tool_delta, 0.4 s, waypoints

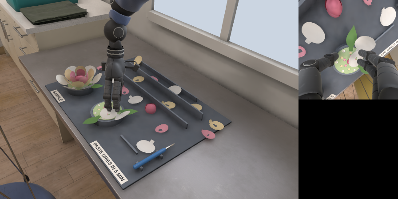R -111 564 740, -2 98 -20, -11 -21 -97, 56, tips 0 -40 177, 15 39 178, -15 39 178. Base. Camera 634, 2 60 80, 100 -3 0

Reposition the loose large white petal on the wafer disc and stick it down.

R498502504500500500499t500501500i500500500m500500500 B500500500
